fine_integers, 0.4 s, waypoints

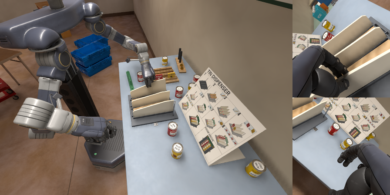R 336 -440 245, -1 0 -100, 86 51 -1, 59, tips 15 10 124, 24 83 125, 7 83 125, -10 40 66, -21 39 59. L 438 39 119, 17 -3 -98, -33 94 -9, 1, tips 15 -36 124, 24 -52 126, 7 -52 126, -10 -43 56, -22 -42 51. Base. Camera 579 -688 720, -16 70 -69, 98 17 -5
33591,-43968,24520,-15596,-27207,60,5856,1496,964,12438,2418,8319,12530,652,8322,12533,-1030,4011,6610,-2115,3915,5941,43763,3925,11949,-5022,29306,-922,130,1520,-3558,12389,2395,-5198,12556,660,-5177,12595,-1034,-4313,5582,-2198,-4181,5078,0,0,0

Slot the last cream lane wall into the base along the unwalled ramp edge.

33581,-43966,24520,-15598,-27209,67,5874,1503,964,12439,2415,8378,12531,648,8390,12535,-1040,4015,6630,-2063,3836,5880,43690,3526,11202,-5084,29595,-978,0,1589,-4767,11985,2222,-4555,12310,534,-4489,12258,-1072,-4266,5551,-2153,-4181,5068,2,-5,1
